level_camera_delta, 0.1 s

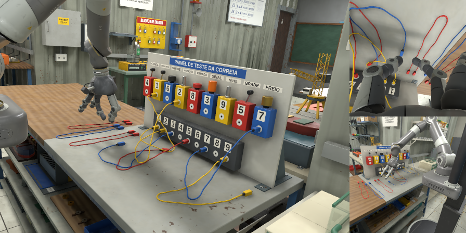R -251 330 1114, 11 98 14, -83 1 56, 23, tips 0 -25 176, 30 125 157, 0 21 178, -30 124 157. Base. Camera 467, 2 27 96, 100 -9 0

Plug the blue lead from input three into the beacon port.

R516533515490496502501t500499500i500500500m500500500r500500500 B500500500
